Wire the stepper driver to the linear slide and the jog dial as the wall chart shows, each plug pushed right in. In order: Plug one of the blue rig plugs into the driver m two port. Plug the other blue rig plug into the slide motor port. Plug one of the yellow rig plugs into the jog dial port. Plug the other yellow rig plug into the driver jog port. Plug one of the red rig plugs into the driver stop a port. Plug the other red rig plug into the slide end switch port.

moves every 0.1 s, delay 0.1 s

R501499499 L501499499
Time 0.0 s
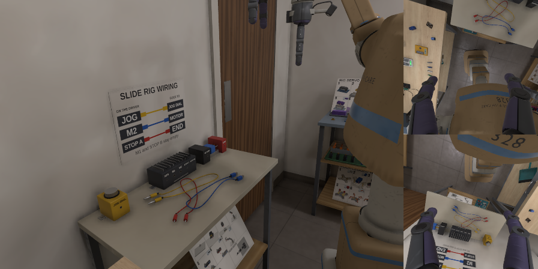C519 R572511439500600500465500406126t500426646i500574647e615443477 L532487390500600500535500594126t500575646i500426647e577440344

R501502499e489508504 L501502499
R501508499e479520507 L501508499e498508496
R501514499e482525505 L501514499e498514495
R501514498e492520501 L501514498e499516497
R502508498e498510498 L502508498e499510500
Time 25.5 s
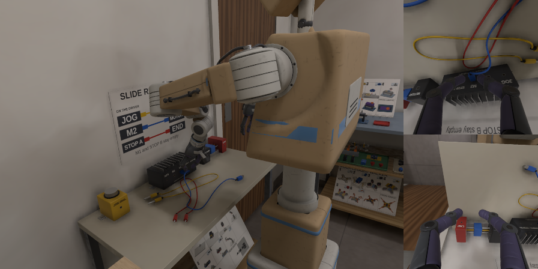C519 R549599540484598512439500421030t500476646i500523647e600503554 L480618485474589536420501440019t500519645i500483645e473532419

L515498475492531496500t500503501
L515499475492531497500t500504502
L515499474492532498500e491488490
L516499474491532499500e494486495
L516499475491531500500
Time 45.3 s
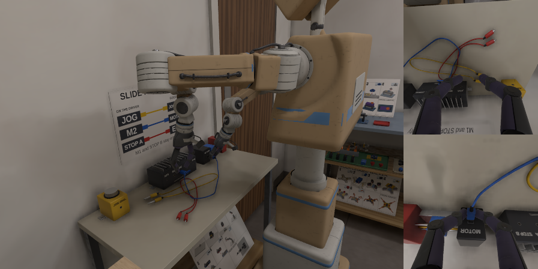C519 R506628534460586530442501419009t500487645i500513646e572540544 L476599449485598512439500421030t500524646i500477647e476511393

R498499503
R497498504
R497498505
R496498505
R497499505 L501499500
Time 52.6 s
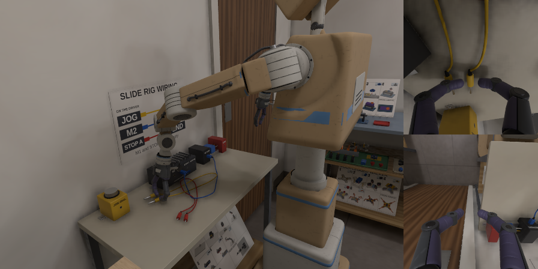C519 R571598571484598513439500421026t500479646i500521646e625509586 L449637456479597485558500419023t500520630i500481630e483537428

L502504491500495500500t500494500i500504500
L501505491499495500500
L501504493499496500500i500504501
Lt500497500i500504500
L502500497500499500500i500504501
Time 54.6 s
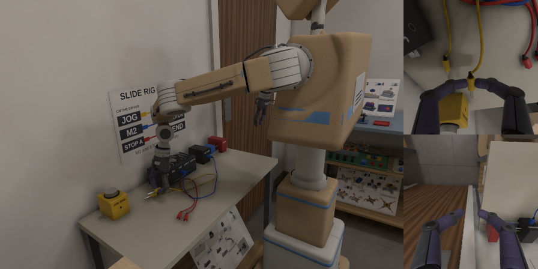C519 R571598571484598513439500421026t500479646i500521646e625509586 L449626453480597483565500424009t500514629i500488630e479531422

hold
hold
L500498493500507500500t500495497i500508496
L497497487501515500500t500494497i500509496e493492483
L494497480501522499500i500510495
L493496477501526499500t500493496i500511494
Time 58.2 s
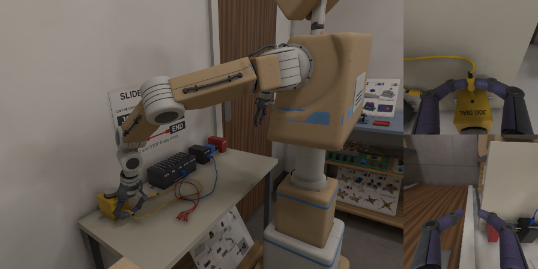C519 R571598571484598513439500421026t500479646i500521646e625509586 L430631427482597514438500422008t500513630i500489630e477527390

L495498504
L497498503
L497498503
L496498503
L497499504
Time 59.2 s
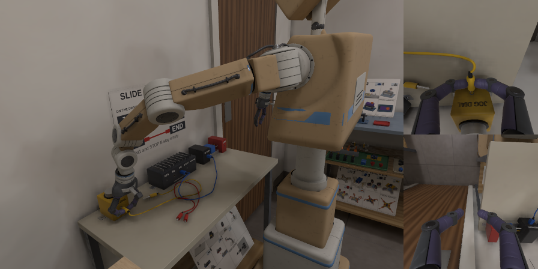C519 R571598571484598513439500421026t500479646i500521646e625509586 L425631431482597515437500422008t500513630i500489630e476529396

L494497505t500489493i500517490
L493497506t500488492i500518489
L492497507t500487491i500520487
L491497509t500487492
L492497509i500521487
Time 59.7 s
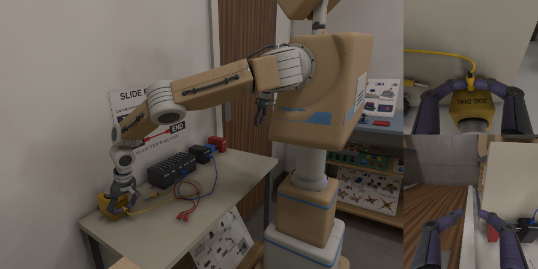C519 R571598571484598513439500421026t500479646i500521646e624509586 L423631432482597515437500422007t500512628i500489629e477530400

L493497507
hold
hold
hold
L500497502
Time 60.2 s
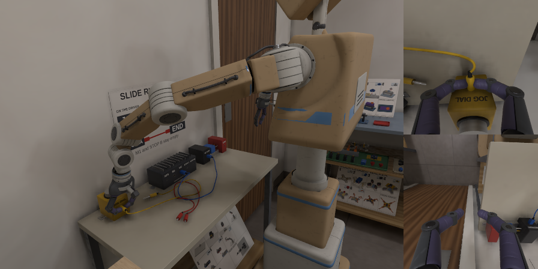C519 R571598571484598513439500421026t500479646i500521646e624509586 L422631433482597514438500422007t500512628i500488629e477532404

L504497499
L504497498
hold
Lt500489493i500519488
Lt500492496i500514493
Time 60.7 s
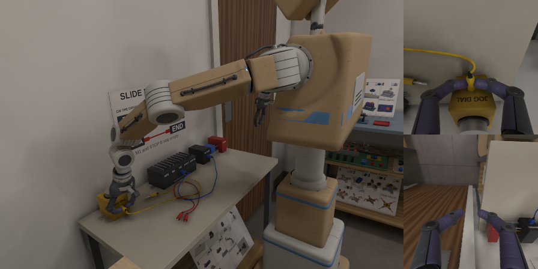C519 R571598571484598513439500421026t500479646i500521646e625509586 L422631433481597515437500422007t500512629i500489630e476530400

Lt500495497i500509495
Lt500493496i500512494
Lt500495497i500507496
L501498500t500498499i500503499
L500498501t500501500i500499500
Lt500503500i500497500
Lt500505500i500496500
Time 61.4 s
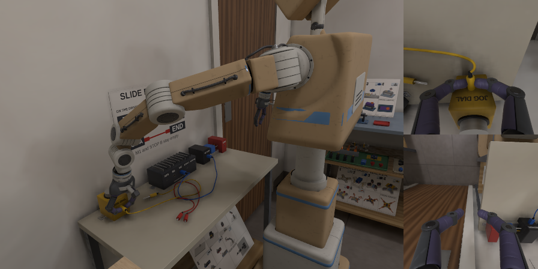C519 R571598571484598513439500421026t500479646i500521646e625509586 L422631433482597515437500422011t500514630i500487631e476530401

L502499500t500509501i500491500
Lt500506500i500493500
L502498498t500503500i500496500
L502496498
L504486497
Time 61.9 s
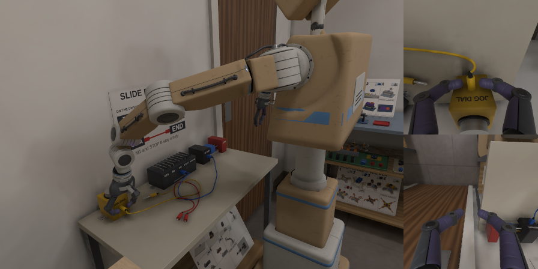C519 R571598571484598513439500421026t500479646i500521646e625509586 L422631433482597515437500422026t500522630i500479630e477530401

L507476498500499500500t500498500i500501500
L511472503499492499500
L514475511499485498500
L516485520499478498500
L517494526499473497500e499499527
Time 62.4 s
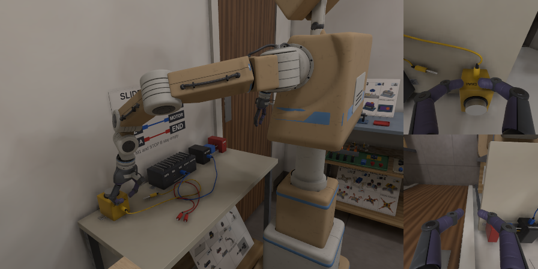C519 R571598571484598513439500421026t500479646i500521646e625509586 L426620435481597512449500414024t500520630i500480630e476523396

L518499528498471497500
L517499529499471497500
L517501528499471497500
L517501527500471497500
L517501528500471496500
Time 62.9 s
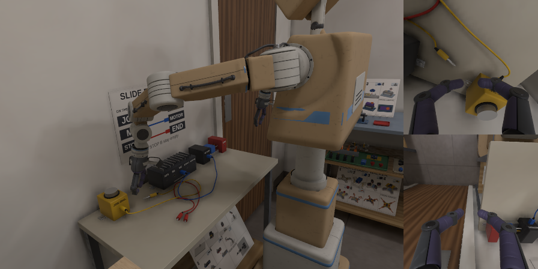C519 R571598571484598513439500421026t500479646i500521646e624509586 L434621450483599500499500400023t500520630i500480630e476525410

L517501528500471497500
L517502526501472497500
L516502524501474498500
L513501519501479498500
L510500513501485499500
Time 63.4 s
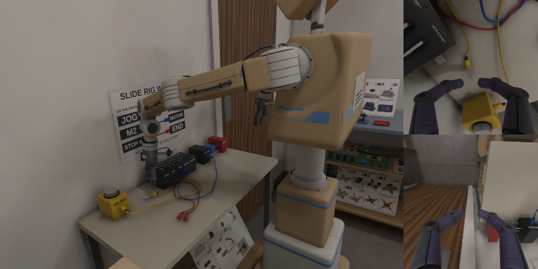C519 R571598571484598513439500421026t500479646i500521646e625509586 L442622464490599495546500411023t500520630i500480630e482530430

L506499506501492500500
hold
L502498498500500500500
hold
hold
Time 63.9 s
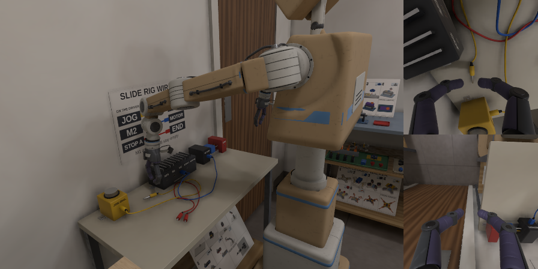C519 R571598571484598513439500421026t500479646i500521646e625509586 L443623467491599494555500417023t500520630i500480630e486531437

hold
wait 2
L503498495
hold
hold
L503499497
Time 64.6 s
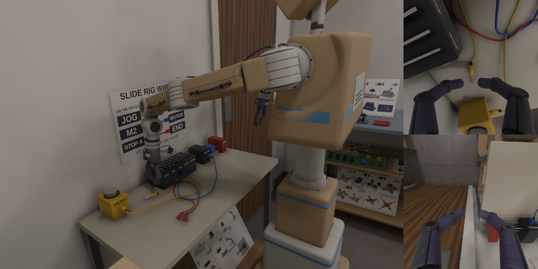C519 R571598571484598513439500421026t500479646i500521646e625509586 L443622466491599494555500417023t500520630i500480630e485531436

hold
hold
L501506496500499500500
L500518493500498500500e519519522
L498526494
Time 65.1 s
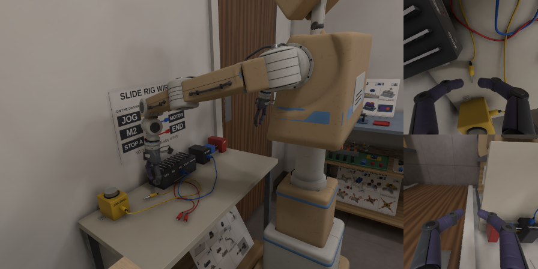C519 R571598571484598513439500421026t500479646i500521646e625509586 L443624466491599494556500417023t500520630i500480630e486532437

Re499500500 L497529495501499501500e520528514
L498526496500499501500t500496500i500505500
L503521496500500500500
L507517496500500499500i500505500e503510496
L503505498t500497500i500505500e499501497
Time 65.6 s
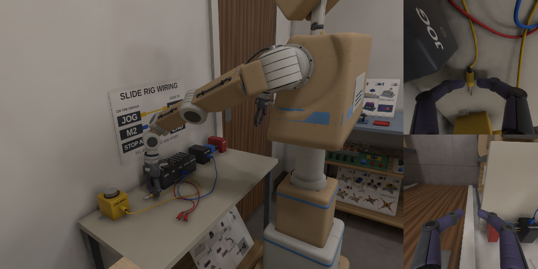C519 R571598571484598513439500421026t500479646i500521646e625509586 L442638464492599494557500418017t500517630i500483630e494544443

Lt500497500i500505500
Lt500497500i500505500
Lt500500499i500502499
Lt500497497i500507495
Lt500493495i500512492
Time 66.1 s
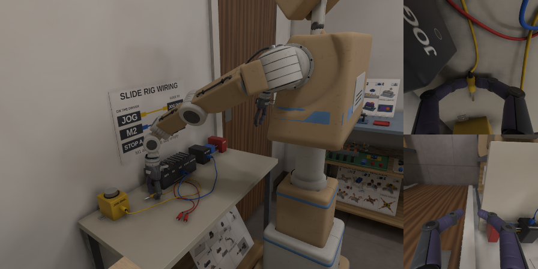C519 R571598571484598513439500421026t500479646i500521646e625509586 L442639464492599494558500418011t500515630i500488631e493544442

Lt500492495i500513492
L501495497t500491496i500513493
L501489497i500513494
L501482497
L502476497i500513493
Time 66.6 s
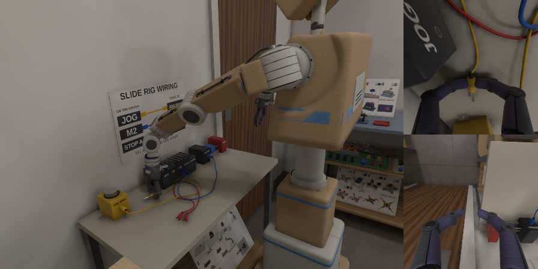C519 R571598571484598513439500421026t500479646i500521646e625509586 L442638464492599494558500418008t500514629i500489629e493542442

L502473497
L503473497
L504480497
L503489497
hold
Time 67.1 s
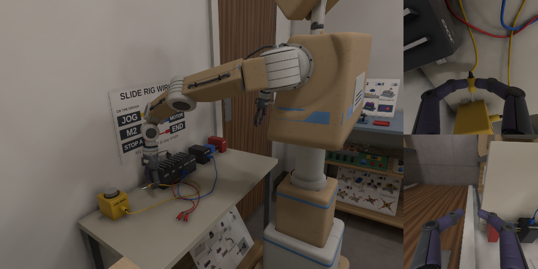C519 R571598571484598513439500421026t500479646i500521646e625509586 L441627464491599495557501418008t500514629i500489630e485530436

hold
hold
hold
L512491494499506500500t500488493i500519488
L523482491500512500500t500487492i500520487
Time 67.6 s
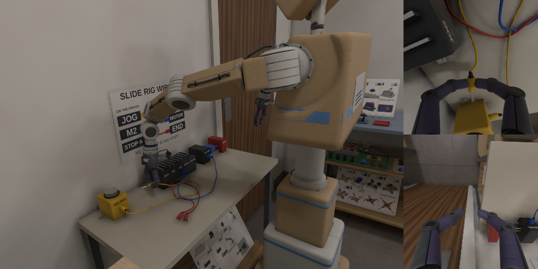C519 R571598571484598513439500421026t500479646i500521646e625509586 L442626464492599494557500418008t500514629i500489630e485530436

L531473488501519500500t500486492i500521487
L537471486501523499500
L541471487500527499500
L541473489500529498500
L538479492499531498500e498480486
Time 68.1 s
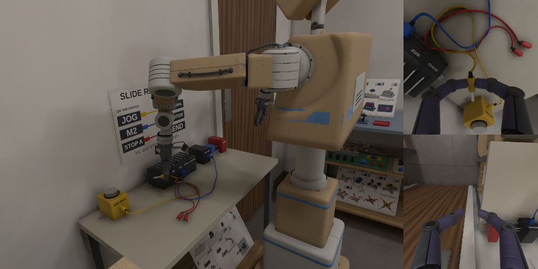C519 R571598571484598513439500421026t500479646i500521646e625509586 L457615459490599498527501404007t500513629i500490630e476516416

L534488495499531498500
L527501500499530499500
L520512506500531499500
L511527513500531498500
L504538518499530498500
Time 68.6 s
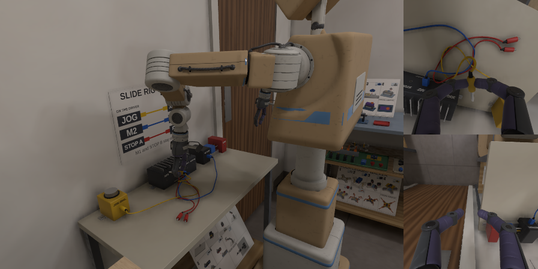C519 R571598571484598513439500421026t500479646i500521646e624509586 L473613460491600503467500406007t500513629i500490630e476512413

L496540521500525499500
L491535521501519500500e508530523
L487524517501511500500
L487515513500505501500
L491505507501501501500
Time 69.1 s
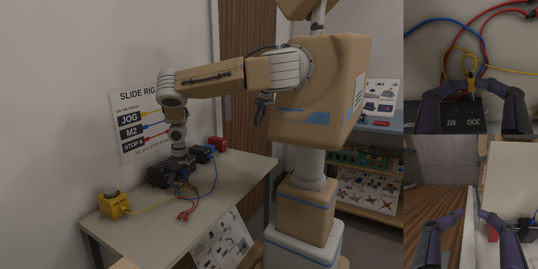C519 R571598571484598513439500421026t500479646i500521646e625509586 L469631470495600504437500423007t500513629i500490630e479525424

L497502502t500486491i500522485
hold
hold
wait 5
L500499500
L499499500
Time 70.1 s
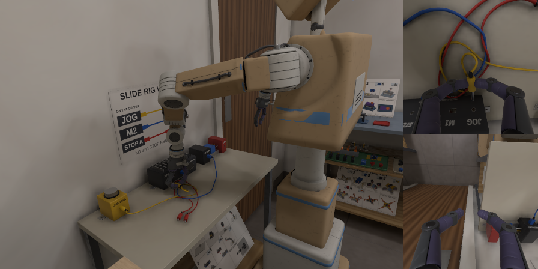C519 R571598571484598513439500421026t500479646i500521646e625509586 L468632471494600505437500423007t500513629i500490630e480526426

L500499500
hold
hold
L498496501500500501500
L494495504501500501500
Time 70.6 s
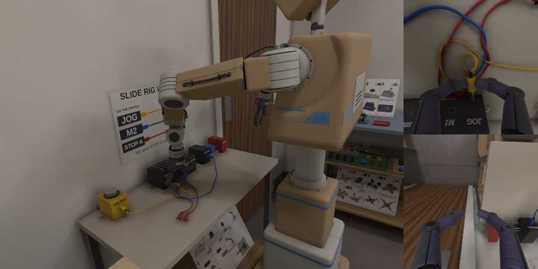C519 R571598571484598513439500421026t500479646i500521646e625509586 L467632472494600505437500423007t500513629i500490630e480527427

L493495505501500501500
L494497505
L495497504
L496498502
L496498502
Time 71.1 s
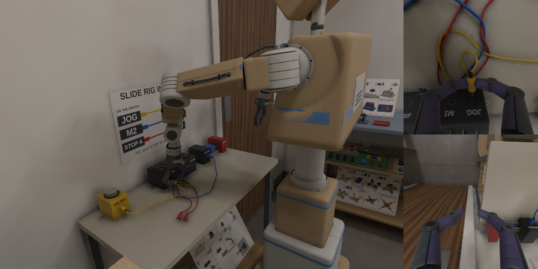C519 R571598571484598513439500421026t500479646i500521646e625509586 L464631474493600506436500423007t500513629i500490630e481526429

L496499502
L496499503
L496499503
L495499503
L495498504
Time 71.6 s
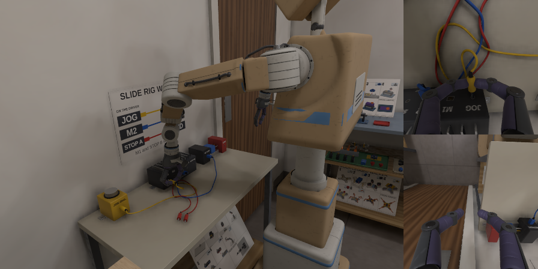C519 R571598571484598513439500421026t500479646i500521646e625509586 L462631476493600506437500423007t500513629i500490630e482527431

L494498504
L494499504
L494498504
L493498505
L491498506
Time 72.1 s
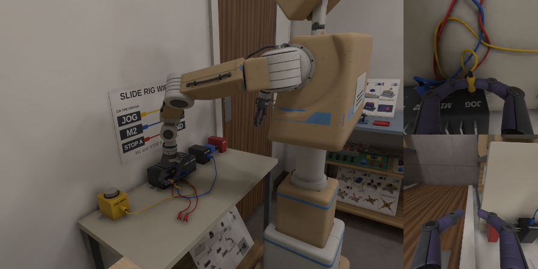C519 R571598571484598513439500421026t500479646i500521646e624509586 L460631477494600505437500423007t500513629i500490630e483528433

L490498507
L492498506
L493498505
hold
hold
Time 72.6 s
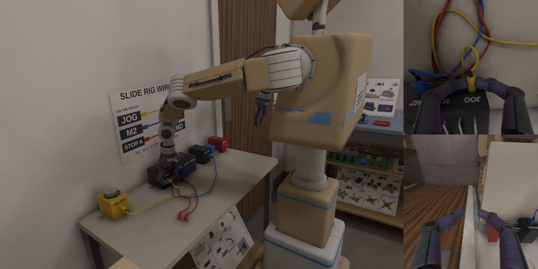C519 R571598571484598513439500421026t500479646i500521646e624509586 L457631479494600505436500423007t500513629i500490630e485529437

hold
L499498501
L503498498
L503498497
L502498498500500500500
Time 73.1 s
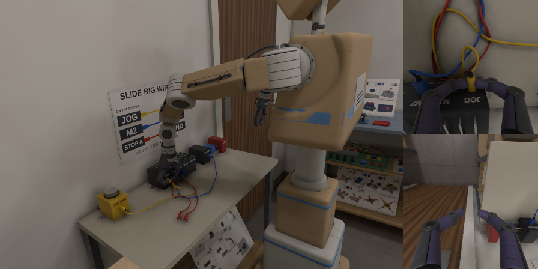C519 R571599571484598512439500421026t500479646i500521646e624509586 L458631479493600506437500423007t500513629i500490630e484529435

L502498498
hold
hold
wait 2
L501499499t500489494i500517490
L500499500t500496498i500507497
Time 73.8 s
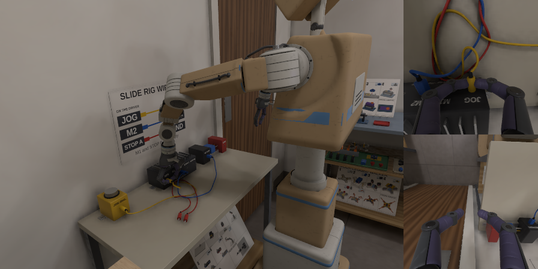C519 R571598571484598513439500421026t500479646i500521646e625509586 L458631479493600506437500423007t500513629i500490630e483528434

Lt500501500i500499500
Lt500503500i500497500
L500499499t500505500i500496500
Lt500509501i500490500
Lt500507500
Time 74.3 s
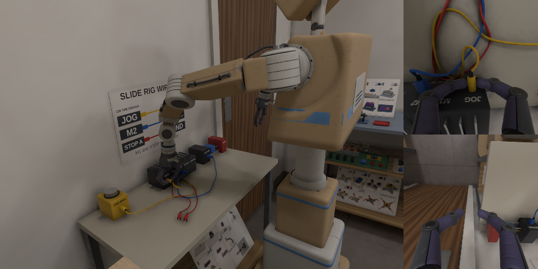C519 R571598571484598513439500421026t500479646i500521646e625509586 L458631479493600506437500423016t500518630i500486630e484529435

L502496497t500502500i500494500
L503484497i500498500
L504473494500499500500t500492500i500505500
L509472481500495500500i500505500
L516478465500490500500t500495500i500505500
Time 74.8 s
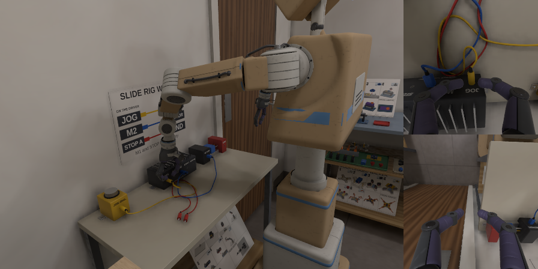C519 R571598571484598513439500421026t500479646i500521646e625509586 L459624478492600506438500422021t500519630i500481630e482524432

L520487453500485500500t500500499i500502499
L522496448500483499500t500497497i500507496
L523502447500483499500t500501499i500503499
L523504446500483500500t500498499i500506498e496500455
L522504447500483500500t500500501i500499501
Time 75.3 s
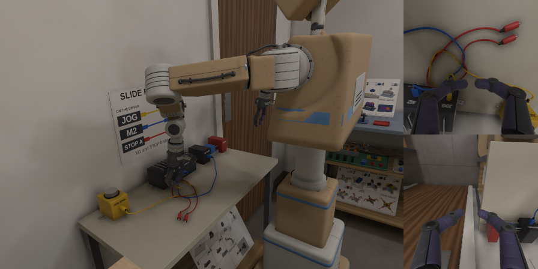C519 R571598571484598512439500421026t500479646i500521646e625509586 L469620453490599504461500408011t500515628i500488628e475520408

L521503451500484499500t500500501i500497502
L518502460500487499500t500501502
L514502470499490500500t500501501
L508501484
L503500494
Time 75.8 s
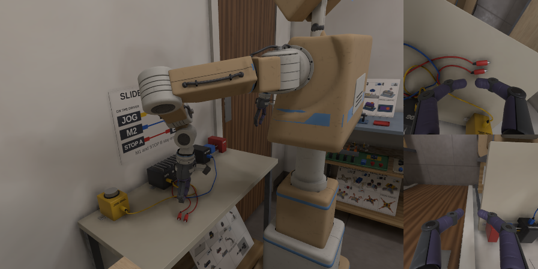C519 R571598571484598513439500421026t500479646i500521646e625509586 L478622433489599502483500401013t500515630i500486630e476521389

hold
hold
hold
L498505499500497500500t500498500i500501500
L495511498500494500500t500495498i500506497
L494519496500492500500t500498499i500502499
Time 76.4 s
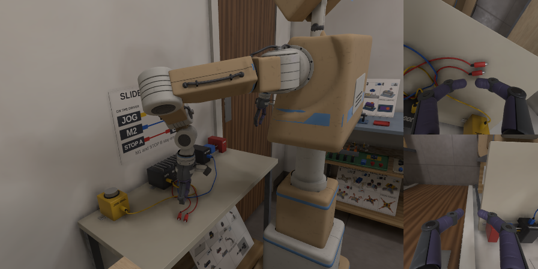C519 R571598571484598513439500421026t500479646i500521646e625509586 L478623432490599501485500401013t500515630i500486630e476522389

L495522496501493500500t500496498i500506497
L497522496501496500500t500500501i500500501
L499517497t500498499i500504499
L501512497500499501500t500502502i500498503
L501507496
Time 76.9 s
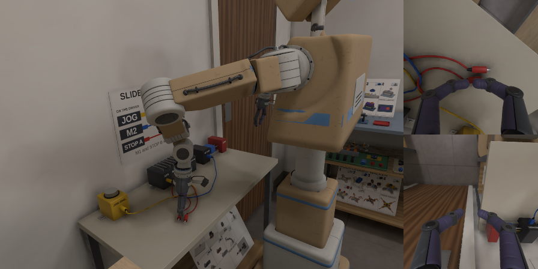C519 R571598571484598513439500421026t500479646i500521646e625509586 L475633431490600501494500400004t500511629i500490628e477528389

L501504495i500497502
L500503493e501499498
L500503492
L500503492
L501504492
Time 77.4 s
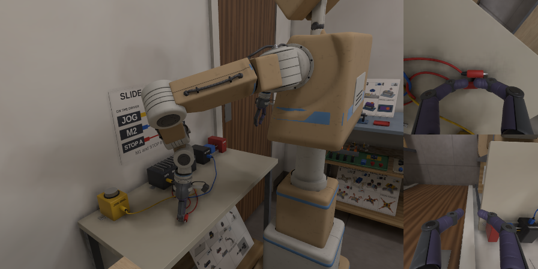C519 R571598571484598513439500421026t500479646i500521646e624509586 L475637428489599500495500400008t500513630i500488631e478529389

L500503493
L496502496
L492501501
L489500503
L488499503
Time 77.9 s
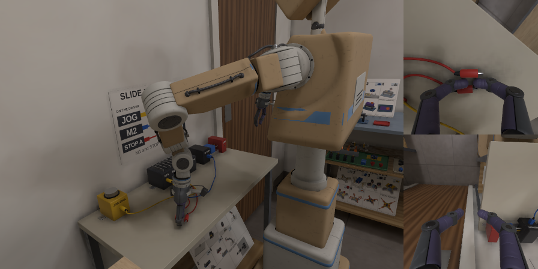C519 R571598571484598513439500421026t500479646i500521646e624509586 L474639426489599500495500400008t500512630i500488630e478530387

L487499503
L488499503
hold
L498497500t500507502i500493501
L501486499t500510502i500490501
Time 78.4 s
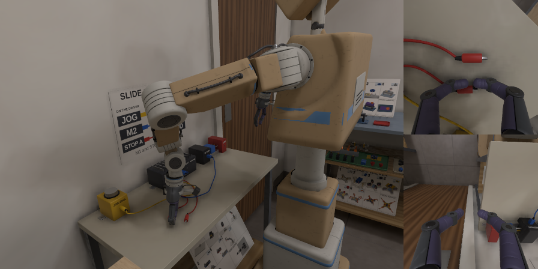C519 R571598571484598513439500421026t500479646i500521646e624509586 L467639427489599500495500400007t500512630i500488630e478530389

L503476500500498500500t500509500i500492500
L503476500500492501500t500503499i500497500
L501484501500485502500t500499499
L500490501500482503500e498497509
L500494501499481503500
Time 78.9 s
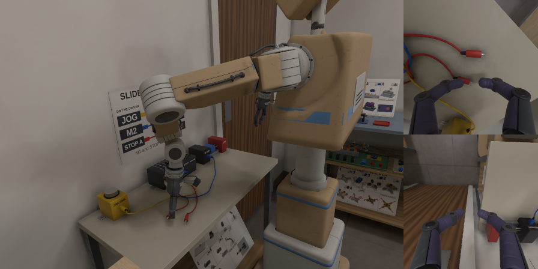C519 R571598571484598513439500421026t500479646i500521646e624509586 L468631427488599500503500400025t500522630i500480631e478526386

L500495501499481503500
L499495502499481503500
L500495501499481503500
L500495501499481503500
L500495501499482503500
